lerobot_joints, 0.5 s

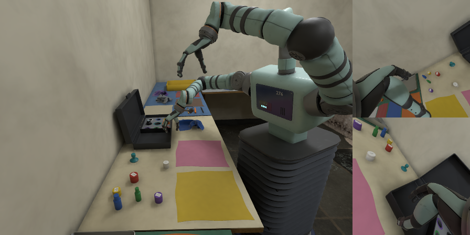R joints 27 81 -24 125 68 -78 83, 475 -339 87, 0 0 -100, 99 -12 0, 48, tips 13 9 104, 18 70 105, 3 69 105. L joints 134 37 -71 83 128 -118 115, 497 -39 448, 0 0 -100, -100 0 0, 81, tips 13 10 103, 18 -89 104, 3 -90 105. Torso joints 187. Base. Camera 807 548 548, -35 -86 -38, -92 39 -4
{"right_j1.pos": 27.1, "right_j2.pos": 81.1, "right_j3.pos": -24.4, "right_j4.pos": 125.4, "right_j5.pos": 68.0, "right_j6.pos": -78.3, "right_j7.pos": 83.0, "right_grip.pos": 60, "right_thumb_x.pos": 12.7, "right_thumb_y.pos": 8.7, "right_thumb_z.pos": 104.2, "right_index_x.pos": 18.0, "right_index_y.pos": 69.6, "right_index_z.pos": 105.2, "right_middle_x.pos": 3.4, "right_middle_y.pos": 69.3, "right_middle_z.pos": 105.1, "left_j1.pos": 133.8, "left_j2.pos": 37.3, "left_j3.pos": -71.0, "left_j4.pos": 83.1, "left_j5.pos": 127.8, "left_j6.pos": -118.5, "left_j7.pos": 115.0, "left_grip.pos": 100, "left_thumb_x.pos": 12.7, "left_thumb_y.pos": 10.3, "left_thumb_z.pos": 103.3, "left_index_x.pos": 17.8, "left_index_y.pos": -89.0, "left_index_z.pos": 104.3, "left_middle_x.pos": 3.4, "left_middle_y.pos": -89.5, "left_middle_z.pos": 105.2, "t1.pos": 186.5, "forward.pos": 0.0, "left.pos": 0.0, "turn_left.pos": 0.0}

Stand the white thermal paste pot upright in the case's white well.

{"right_j1.pos": 34.8, "right_j2.pos": 73.9, "right_j3.pos": -30.1, "right_j4.pos": 127.0, "right_j5.pos": 67.7, "right_j6.pos": -94.5, "right_j7.pos": 99.4, "right_grip.pos": 60, "right_thumb_x.pos": 12.6, "right_thumb_y.pos": 8.7, "right_thumb_z.pos": 104.2, "right_index_x.pos": 18.0, "right_index_y.pos": 69.0, "right_index_z.pos": 105.2, "right_middle_x.pos": 3.0, "right_middle_y.pos": 69.3, "right_middle_z.pos": 105.5, "left_j1.pos": 133.8, "left_j2.pos": 37.3, "left_j3.pos": -71.0, "left_j4.pos": 83.1, "left_j5.pos": 127.8, "left_j6.pos": -118.5, "left_j7.pos": 115.1, "left_grip.pos": 100, "left_thumb_x.pos": 12.7, "left_thumb_y.pos": 10.3, "left_thumb_z.pos": 103.3, "left_index_x.pos": 17.8, "left_index_y.pos": -89.0, "left_index_z.pos": 104.3, "left_middle_x.pos": 3.4, "left_middle_y.pos": -89.5, "left_middle_z.pos": 105.3, "t1.pos": 186.6, "forward.pos": 0.0, "left.pos": 0.0, "turn_left.pos": 0.0}
